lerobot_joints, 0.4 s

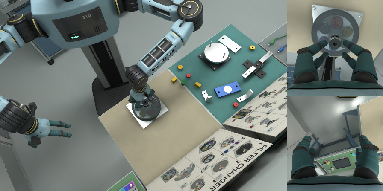R joints 109 41 -96 83 -77 98 132, 527 -215 234, 0 0 -100, 0 100 0, 112, tips 19 -66 131, 19 66 131, -19 66 131, -19 -66 131. L joints 99 46 -106 113 -88 78 3, 429 155 80, 0 0 -100, 46 -89 0, 36, tips 18 26 131, 19 -26 131, -19 -26 131, -19 26 131. Torso joints 702. Base. Camera 827 139 995, -41 3 -91, 28 96 -10
{"right_j1.pos": 108.8, "right_j2.pos": 41.3, "right_j3.pos": -96.1, "right_j4.pos": 83.3, "right_j5.pos": -76.7, "right_j6.pos": 97.9, "right_j7.pos": 132.2, "right_grip.pos": 100, "right_thumb_x.pos": 18.6, "right_thumb_y.pos": -65.9, "right_thumb_z.pos": 131.2, "right_index_x.pos": 18.6, "right_index_y.pos": 65.7, "right_index_z.pos": 131.2, "right_middle_x.pos": -18.6, "right_middle_y.pos": 65.7, "right_middle_z.pos": 131.2, "right_ring_x.pos": -18.6, "right_ring_y.pos": -65.7, "right_ring_z.pos": 131.2, "left_j1.pos": 98.7, "left_j2.pos": 46.3, "left_j3.pos": -106.3, "left_j4.pos": 113.1, "left_j5.pos": -88.3, "left_j6.pos": 78.4, "left_j7.pos": 3.4, "left_grip.pos": 32, "left_thumb_x.pos": 18.5, "left_thumb_y.pos": 26.5, "left_thumb_z.pos": 131.5, "left_index_x.pos": 18.6, "left_index_y.pos": -25.9, "left_index_z.pos": 130.8, "left_middle_x.pos": -18.6, "left_middle_y.pos": -25.8, "left_middle_z.pos": 131.3, "left_ring_x.pos": -18.6, "left_ring_y.pos": 25.7, "left_ring_z.pos": 130.8, "t1.pos": 701.8, "forward.pos": 0.0, "left.pos": 0.0, "turn_left.pos": 0.0}

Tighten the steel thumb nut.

{"right_j1.pos": 108.7, "right_j2.pos": 41.4, "right_j3.pos": -96.2, "right_j4.pos": 83.5, "right_j5.pos": -76.8, "right_j6.pos": 97.8, "right_j7.pos": 132.3, "right_grip.pos": 100, "right_thumb_x.pos": 18.6, "right_thumb_y.pos": -65.8, "right_thumb_z.pos": 131.2, "right_index_x.pos": 18.6, "right_index_y.pos": 65.7, "right_index_z.pos": 131.2, "right_middle_x.pos": -18.6, "right_middle_y.pos": 65.7, "right_middle_z.pos": 131.2, "right_ring_x.pos": -18.6, "right_ring_y.pos": -65.7, "right_ring_z.pos": 131.2, "left_j1.pos": 98.3, "left_j2.pos": 42.8, "left_j3.pos": -106.3, "left_j4.pos": 108.4, "left_j5.pos": -87.4, "left_j6.pos": 77.8, "left_j7.pos": 62.5, "left_grip.pos": 33, "left_thumb_x.pos": 18.5, "left_thumb_y.pos": 27.1, "left_thumb_z.pos": 131.5, "left_index_x.pos": 18.6, "left_index_y.pos": -25.9, "left_index_z.pos": 130.7, "left_middle_x.pos": -18.6, "left_middle_y.pos": -26.1, "left_middle_z.pos": 131.3, "left_ring_x.pos": -18.6, "left_ring_y.pos": 26.0, "left_ring_z.pos": 130.9, "t1.pos": 703.2, "forward.pos": 0.0, "left.pos": 0.1, "turn_left.pos": 0.0}
